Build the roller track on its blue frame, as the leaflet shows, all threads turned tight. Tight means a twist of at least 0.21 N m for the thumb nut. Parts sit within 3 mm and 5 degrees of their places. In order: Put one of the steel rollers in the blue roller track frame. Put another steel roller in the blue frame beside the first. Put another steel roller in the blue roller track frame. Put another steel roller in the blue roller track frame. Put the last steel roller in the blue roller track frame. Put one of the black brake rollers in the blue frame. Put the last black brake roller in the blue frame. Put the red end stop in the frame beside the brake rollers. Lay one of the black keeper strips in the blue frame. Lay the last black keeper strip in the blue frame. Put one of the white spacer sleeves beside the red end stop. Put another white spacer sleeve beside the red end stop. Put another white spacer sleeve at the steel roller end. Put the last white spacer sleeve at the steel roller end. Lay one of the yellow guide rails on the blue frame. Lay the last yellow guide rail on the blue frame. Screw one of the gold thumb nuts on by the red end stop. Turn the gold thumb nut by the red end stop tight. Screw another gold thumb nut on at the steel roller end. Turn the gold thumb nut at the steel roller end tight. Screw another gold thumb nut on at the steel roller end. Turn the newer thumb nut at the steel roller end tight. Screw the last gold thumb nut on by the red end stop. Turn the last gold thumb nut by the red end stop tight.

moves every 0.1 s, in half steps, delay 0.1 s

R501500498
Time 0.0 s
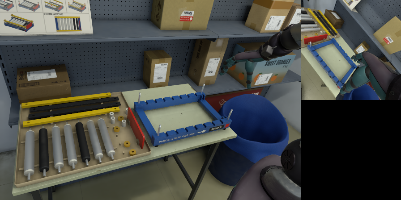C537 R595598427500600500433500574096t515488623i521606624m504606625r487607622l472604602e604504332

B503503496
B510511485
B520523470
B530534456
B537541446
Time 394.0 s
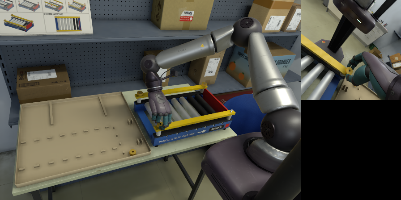C537 R528646406501600499546499411020t514529624i524564625m506564625r490543556l478542551e588553429

R498500500502378502500t500496500i500506500m500505500
R496500499502360502500t501495500m500507500r500500503l500498504
R496500497502352500500t501495500i500503501m500505500r500499503l500499503
R496500497502348500500t501498500i500501501r500498507l501498506
R498498498502348500500r500499504
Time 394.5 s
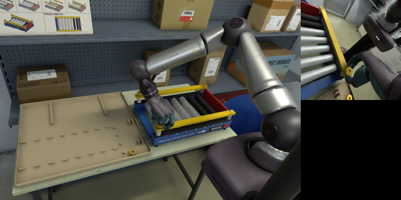C537 R528646407500600499593500463033t515523624i524570625m506571626r490542558l478540553e577553426

R498498498500348500500r500499503l500500503e479476479
R500498498500348500500i499501500r500500502l500500502
R500498498502348500500r500500502l500500502
R503498496502350500500r500500502e534462489
R503498496502350500500r500500502
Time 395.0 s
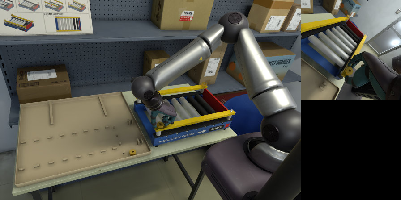C537 R527646406500600499581501559034t515522624i523571626m506571626r490541563l478540558e573548422

R505498497502350500500l501500501
R503496496502348500500r500500502e599458499
R505496497502348500500
R505498497502348500500e644468498
R507498497502348500500
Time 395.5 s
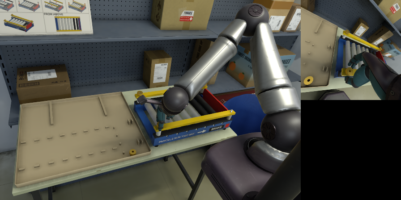C537 R527646406500600499494501600034t515522624i523571626m506571626r490541566l479539560e587540421

R507498497502350500500e659474478
R506498499502352502500
R506498501500356502500
R504498503500362502500
R501496504499366504500
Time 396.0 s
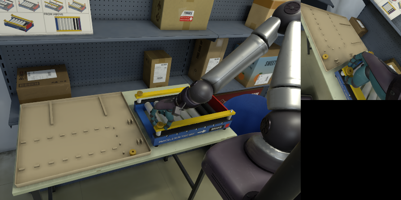C537 R528647406501600500413501550034t515522624i523571626m506571626r490541566l479540560e613534416

R499494506499366504500
R499492506499360504500
R503492507498356502500
R505494505498352500500
R507498505498350498500
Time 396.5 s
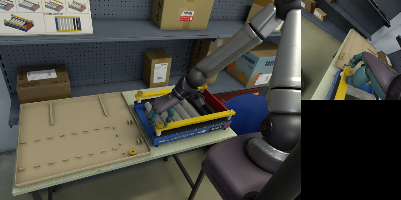C537 R527646406499600501408499461034t515522624i523571626m506571626r490541566l479540560e600522406

R505500505500350498500e419546540
R503500505500350498500
R501500504500350498500
R499500504500362498500t500504500i500495500m500495500
R497498504500384498500
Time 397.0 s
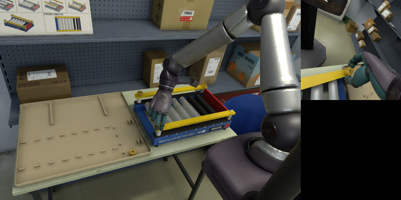C537 R528646406499600500473499404034t515522624i523571626m506571626r490541566l479540560e585530412

R498498502500414498500t500504500i500494500m500495500
R498498502500446500500t500504501i500494500m500494500
R500498500500496500500i500494500m500494500
R500500500502558500500t500504500i500499499m500499499
R502500500502608500500t500506499i500500499m500501499e558470491
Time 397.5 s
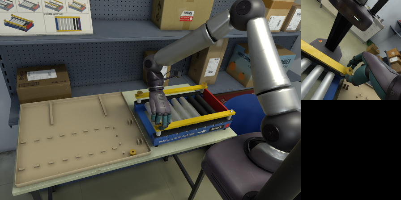C537 R528646407500600499537499407023t515527625i524565626m506565626r490541566l479540560e576535414

R502500500500640500500t501506498i500495498m500496498r500500499
R504498501500654500500t502510497i499491498m500492498r500500497l500500498
R504498499498658500500t503515496i499489498m500490497
R504496501500660500500t504516496m500492498r500500497l501500497e581446458
R504496501498662502500i499492498m500494498r500500497
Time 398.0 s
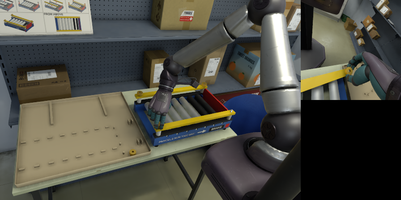C537 R527646406500600500459500409019t513528624i524563625m506562625r490541564l479540558e589528411

R504498501500658502500r500500497l501500498
R506498499498648500500r500500497l500500498
R509500497498640498500
R509500495499634496500t504517495i498494498r500500497l500500498e606556548
R509498495498634498500e578570562
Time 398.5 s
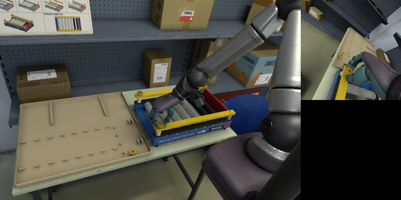C537 R527646407499600500403499476019t514527625i524562625m506561625r490540560l479540555e605523407

R507498495500638500500t505517495r500501497l500501498e525570564
R503498494500646502500
R501498494502654502500e399548553
R501498494500658502500i499491498r499501499l500501498
R501498494502658500500
